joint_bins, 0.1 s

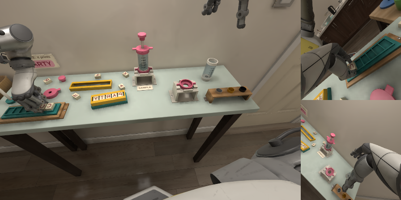R joints 20 121 12 110 -67 74 -150, 439 -352 337, 0 0 -100, 100 0 0, 104, tips 9 -10 133, 25 112 135, 7 113 135, -11 113 131. L joints 88 55 -83 88 127 -109 -145, 587 259 44, -4 -13 -99, 97 -26 0, 13, tips 15 -31 134, 16 -71 135, 7 -49 68, -11 -47 60. Torso joints 612. Base. Camera 128 -29 448, 62 -23 -75, -35 -94 0

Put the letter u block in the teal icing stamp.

128 128 128 128 128 128 128 255 128 128 128 128 128 128 128 128 128 128 128 128 128 128 128 128 128 128 128 35 128 128 128 128 126 128 128 128 128 128 128 128 128 128 128 128
